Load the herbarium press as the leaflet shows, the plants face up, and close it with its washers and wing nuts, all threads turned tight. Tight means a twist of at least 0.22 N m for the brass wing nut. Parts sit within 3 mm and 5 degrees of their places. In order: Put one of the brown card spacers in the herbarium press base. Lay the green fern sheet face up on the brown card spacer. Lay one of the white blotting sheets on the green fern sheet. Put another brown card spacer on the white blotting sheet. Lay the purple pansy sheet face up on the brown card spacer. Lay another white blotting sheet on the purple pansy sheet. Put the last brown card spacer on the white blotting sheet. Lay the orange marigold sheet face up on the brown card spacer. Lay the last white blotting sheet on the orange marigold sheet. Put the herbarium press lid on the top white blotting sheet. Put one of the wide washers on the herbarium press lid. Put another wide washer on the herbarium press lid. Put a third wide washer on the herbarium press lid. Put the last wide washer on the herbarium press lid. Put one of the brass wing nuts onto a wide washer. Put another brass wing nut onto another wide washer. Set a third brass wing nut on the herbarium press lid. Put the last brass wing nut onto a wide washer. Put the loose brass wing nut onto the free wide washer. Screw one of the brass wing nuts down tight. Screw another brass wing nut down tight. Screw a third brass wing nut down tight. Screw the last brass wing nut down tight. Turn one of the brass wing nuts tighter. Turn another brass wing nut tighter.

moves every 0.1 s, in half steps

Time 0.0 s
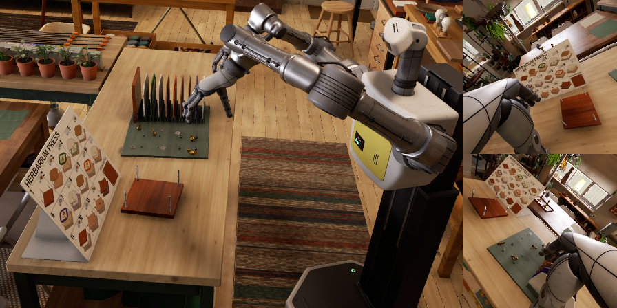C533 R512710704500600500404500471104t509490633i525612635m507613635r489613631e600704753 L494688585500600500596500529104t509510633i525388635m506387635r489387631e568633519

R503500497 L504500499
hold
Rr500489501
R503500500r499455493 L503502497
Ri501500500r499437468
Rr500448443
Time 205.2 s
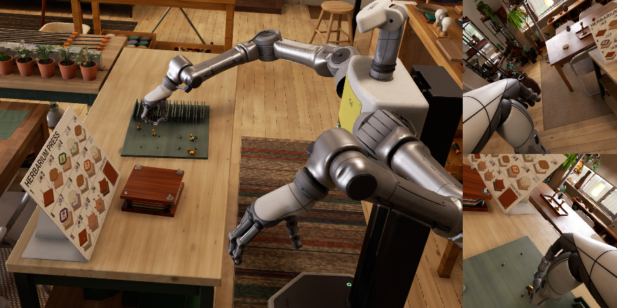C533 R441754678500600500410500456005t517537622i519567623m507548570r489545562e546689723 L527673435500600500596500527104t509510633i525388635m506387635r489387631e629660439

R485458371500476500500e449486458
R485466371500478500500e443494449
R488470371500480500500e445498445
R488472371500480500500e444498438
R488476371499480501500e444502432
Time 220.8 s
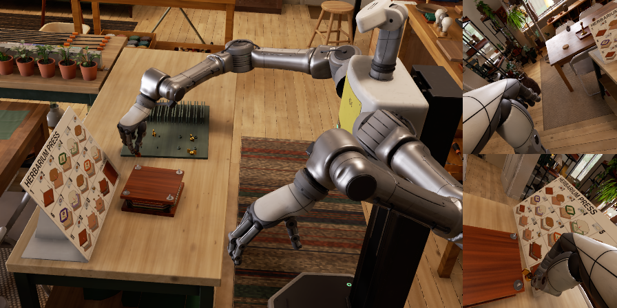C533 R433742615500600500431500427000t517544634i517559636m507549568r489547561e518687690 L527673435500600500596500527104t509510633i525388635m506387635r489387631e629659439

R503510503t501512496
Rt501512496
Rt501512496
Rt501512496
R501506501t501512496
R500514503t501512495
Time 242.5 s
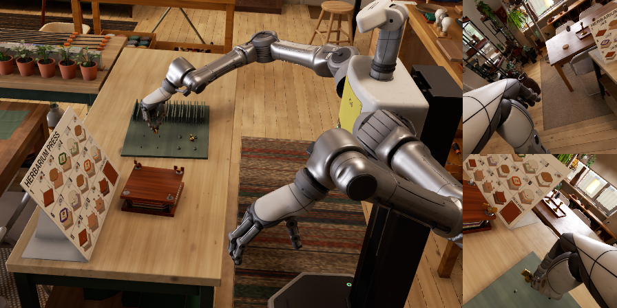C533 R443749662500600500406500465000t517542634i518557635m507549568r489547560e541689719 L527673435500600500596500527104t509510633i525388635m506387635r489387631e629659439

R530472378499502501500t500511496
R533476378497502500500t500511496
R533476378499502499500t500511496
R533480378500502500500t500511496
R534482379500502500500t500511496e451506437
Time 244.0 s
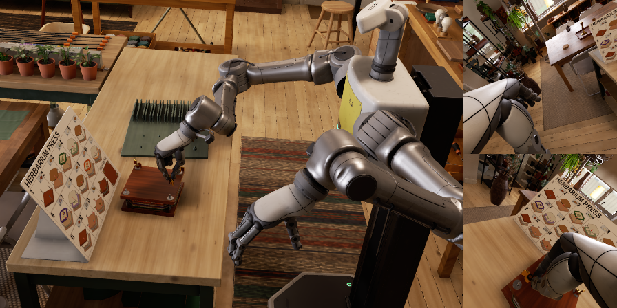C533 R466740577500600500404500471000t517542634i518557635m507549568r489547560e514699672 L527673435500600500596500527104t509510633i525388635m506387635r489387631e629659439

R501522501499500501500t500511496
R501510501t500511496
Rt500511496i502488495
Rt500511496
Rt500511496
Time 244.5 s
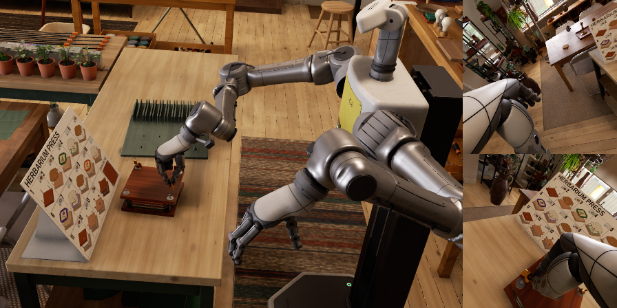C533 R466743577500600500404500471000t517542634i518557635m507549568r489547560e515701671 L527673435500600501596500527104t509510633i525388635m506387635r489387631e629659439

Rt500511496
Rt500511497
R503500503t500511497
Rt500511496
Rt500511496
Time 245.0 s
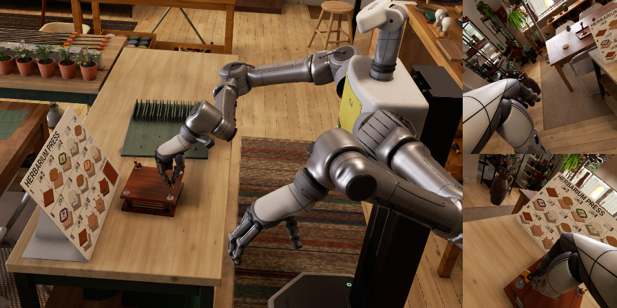C533 R466743577500600500404500471000t517542634i518557635m507549568r489547560e515701672 L527673435500600500596500527104t509510633i525388635m506387635r489387631e629659439

Rt500511496
Rt500511496
R500502503t500511496
R497508503t500511496
R494516503t500511496
R494526503t500511496
R497530503t500511496
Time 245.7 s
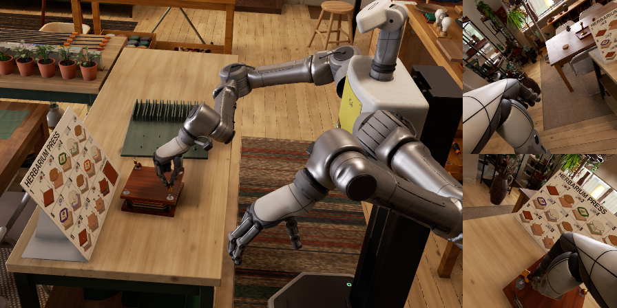C533 R465746577500600500404500471000t517542634i518557635m507549568r489547560e515703671 L527673435500600500596500527104t509510633i525388635m506387635r489387631e629659439

R500526503t500511496
R501518501t500511496
R501512501t500511496e497496494
R503508503t500511496
Rt500511496i501489496
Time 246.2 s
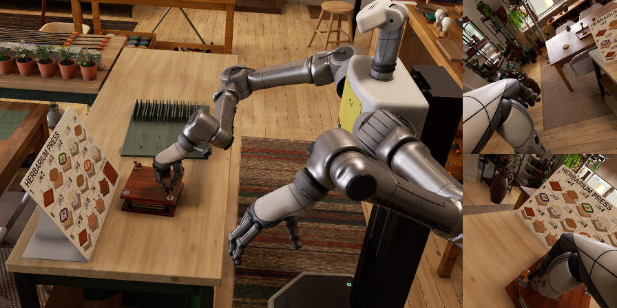C533 R465751577500600500404500471000t517542634i518557635m507549568r489547560e516704671 L527673435500600500596500527104t509510633i525388635m506387635r489387631e629659439

Rt500511496
Rt501511496
Rt501511496
R501502501t501511496
R501504501t500511496
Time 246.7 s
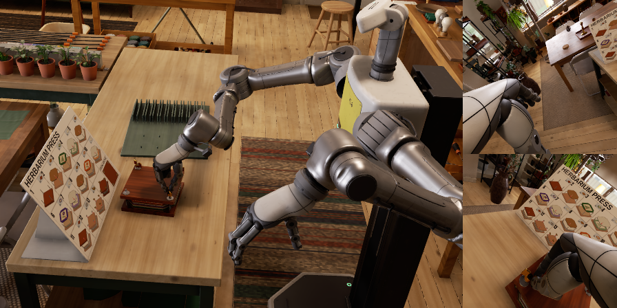C533 R465751577500600499404500471000t517542633i518557635m507549568r489547560e516704671 L527673435500600501596500527104t509510633i525388635m506387635r489387631e629659439

R501506501t500511496
R501506501t500511496
R501506504t500511496
Rt500511496
Rt500511496
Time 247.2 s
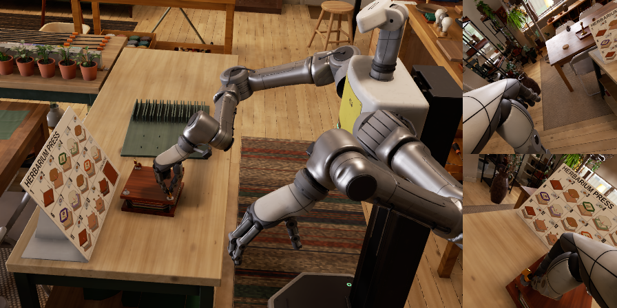C533 R465752577500600499404500471000t517542633i518557635m507549568r489547560e516705671 L527673435500600501596500527104t509510633i525388635m506387635r489387631e629659439

R501502501t500511496
Rt500511496
Rt500508498i501491497
Rt500503499i500497499
R503500503501500499500t500500499i500501500
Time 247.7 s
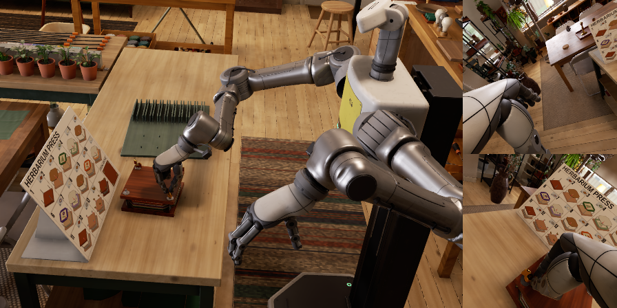C533 R465752577500600499404500471000t517542634i518557635m507549568r489547560e516705671 L527673435500600500596500527104t509510633i525388635m506387635r489387631e629659439

R503492503t500500499
R501480504501500501500t500499500i500501500
R495464515i500501500
R491452534t500497500i500503499
R485456572t499495500i499506499m500499503r500499503
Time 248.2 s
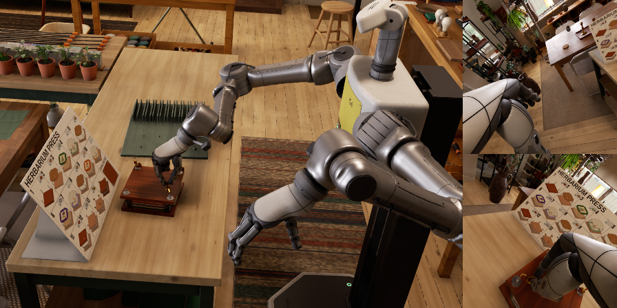C533 R463745581500600501404500471000t517539634i518559635m507549568r489547560e515701674 L527673435500600501596500527104t509510633i525388635m506387635r489387631e629659439

R483470604i499506500m500499504r500497506e521466585
R487486623499498499500m500499508r500497507
R495498629t500500501m500499504r500498507
R501506629m500500502
R505512627m500500502r500500503e557480592
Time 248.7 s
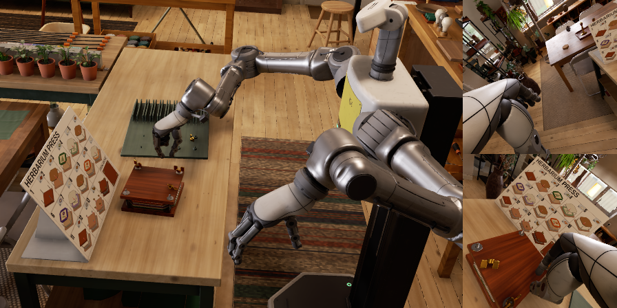C533 R460741609500600500405500470005t516535634i517565635m507547575r489543569e526696700 L527673435500600501596500527104t509510633i525388635m506387635r489387631e629659439

R508516628501498499500m500501504e563476589
R512520629e569476584
R517520628e573478577
R518520626m499500502e576476571
R522524625500498500500e575470564
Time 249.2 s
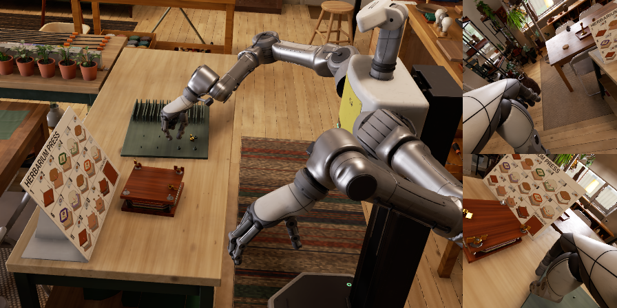C533 R464746647500600500405501469005t516536635i517565635m507548579r489544571e546690723 L527673435500600501596500527104t509510633i525388635m506387635r489387631e629659439

R527524624m500499501e574464557
R531522620m500499501e577466551
R534522611e571460543
R534520597500498500500e561464533
R535520580e550472524
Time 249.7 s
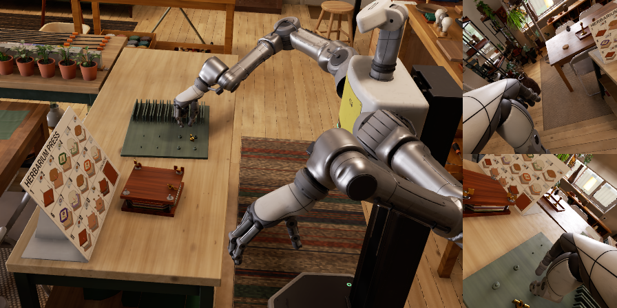C533 R472751678500600500405500467004t516536635i517565635m507547580r489544571e566680736 L527673435500600501596500527104t509510633i525388635m506387635r489387631e629659439

R527528554
R519538532
R508536514
R504528504
R503518500
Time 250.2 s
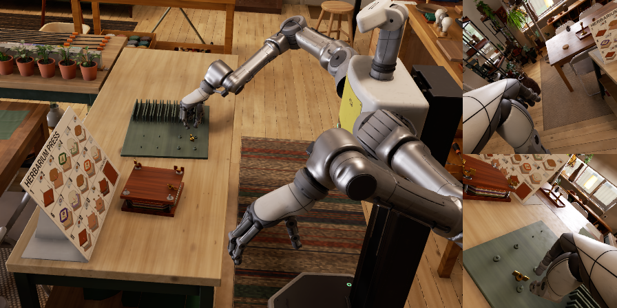C533 R476760687501600500406501467004t516536635i517565635m507547580r489544571e571681738 L527673435500600500596500527104t509510633i525388635m506387635r489387631e629659439

hold
hold
hold
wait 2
R501500499
hold
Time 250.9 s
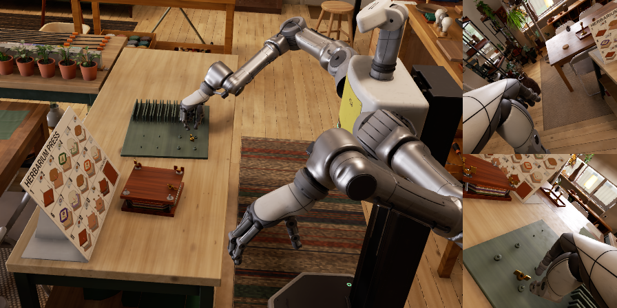C533 R476760686500600500406501467004t516536635i517565635m507547580r489544571e571682738 L527673435500600500596500527104t509510633i525388635m506387635r489387631e629659439

hold
hold
R502508496500494500500
R499514490500488500500
R497518489499486501500
R499522490499488501500
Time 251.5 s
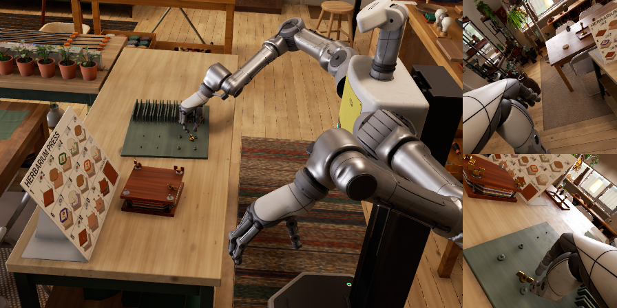C533 R475762685500600500408501462004t516536635i517565635m507547580r489544571e570683738 L527673435500600500596500527104t509510633i525388635m506387635r489387631e629659439

R502524496500492500500
R501520499
R503516500
R503518500
hold
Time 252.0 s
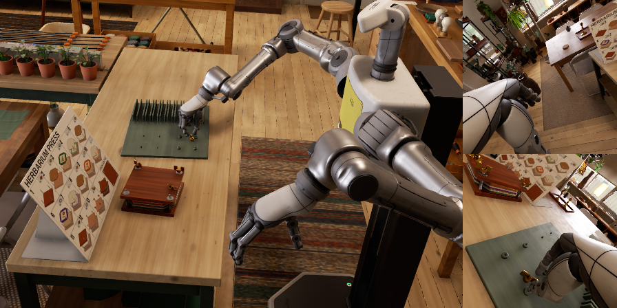C533 R475765684500600501410500457004t516536634i517565635m507547580r489543571e568684737 L527673435500600501596500527104t509510633i525388635m506387635r489387631e629659439

Rt500499500
hold
R504518502499500501500
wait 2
Rt500501500i500499500
Rt500504500i500496500
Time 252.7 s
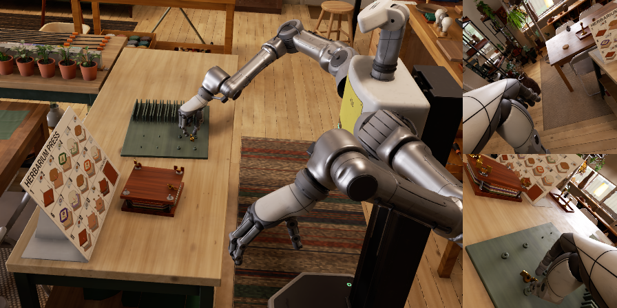C533 R475765684500600500410500457005t516535634i517565635m507547580r489543571e568684737 L527673435500600501596500527104t509510633i525388635m506387635r489387631e629659439

hold
Ri501495500
Rt501505500i501495500
hold
Rt501506500i500495500
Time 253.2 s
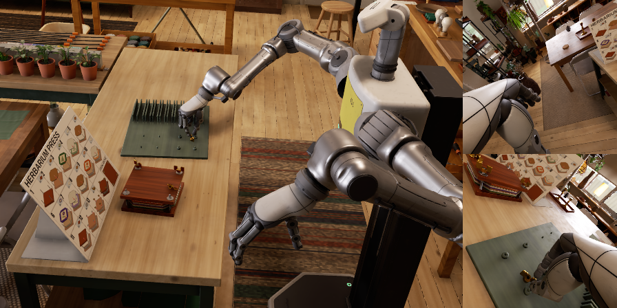C533 R475765684500600500410500457000t516537635i518558636m506547580r489543571e568684737 L527673435500600501596500527104t509510633i525388635m506387635r489387631e629659439

Rt501507500
Rt500501500
R503504503t500507497i501493497m500500498r500500498
R503500503t501511495i502488494m500500496r500500497
R501492501t501512495i502488494r500500497
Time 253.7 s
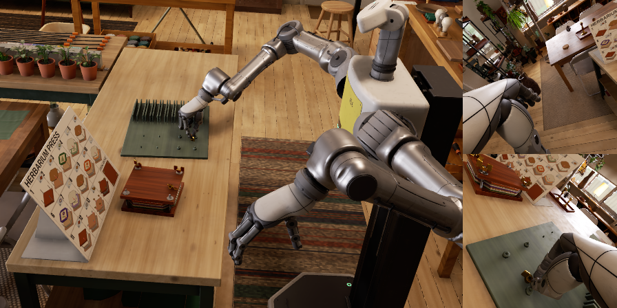C533 R475766684500600500410500457000t517541634i518556635m506547578r489544569e568685737 L527673435500600500596500527104t509510633i525388635m506387635r489387631e629659439

R501484501t501513496i502488495m500500497r500500497
R503476500t501512496m500500497r500500497
R503474500t500512497m500500497r500500497
R503476500t500511496i502487495m500500497r500501497
R501480501t500512496m500500497r500501497
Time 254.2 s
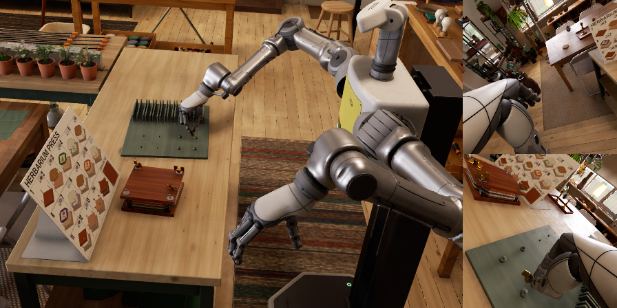C533 R475761684500600500410500457000t517542634i518556635m507547574r489544565e569681738 L527673435500600500596500527104t509510633i525388635m506387635r489387631e629659439

R501488501t500512496m500500497r500501497
Rt500512496m500500497
Rt500512496m500500497r500501498
Rt500512496m500501497
Rt500512496r500502499
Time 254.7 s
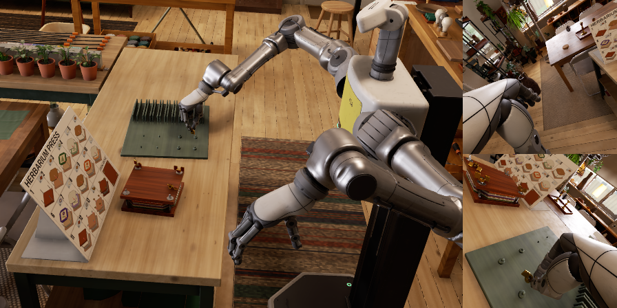C533 R475759684500600500410500457000t517542634i518556635m507547569r489545561e570680738 L527673435500600500596500527104t509510633i525388635m506387635r489387631e629659439

Rt500512496
Rt500512496
Rt500512496
Rt500512496
Rt500512496
Rt500512496
Rt500512496
R495498489500496500500t500512496
R480488470500492500500t500512496
R463478444500486500500t500512496
R450470415500480500500t500512496e427504464
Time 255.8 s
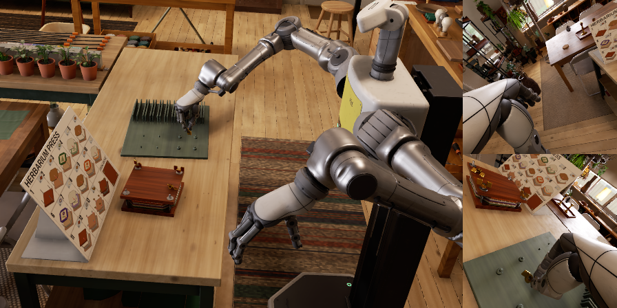C533 R470756677500600500412500452000t517542634i518556635m507548568r489547560e564681735 L527673435500600500596500527104t509510633i525388635m506387635r489387631e629659439

R442466398500480500500t500512496e413506453
R442468392500482500500t500512496e412508445
R446470391501482501500t499512496e417508441
R448470390500482503500t499512496e418508434
R449474388499484501500t499512496e420506427
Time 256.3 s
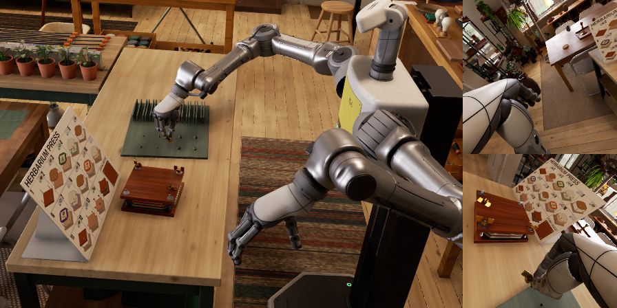C533 R455748647500600500423500437000t517542634i518556635m507548568r489547560e541684720 L527673435500600500596500527104t509510633i525388635m506387635r489387631e629659439

R450476387499486501500t499512496e423502422
R452478388500484500500t499512496
R453478387500484500500t499512496
R455478386500484503500t499512496
R456480387500484503500t499512496
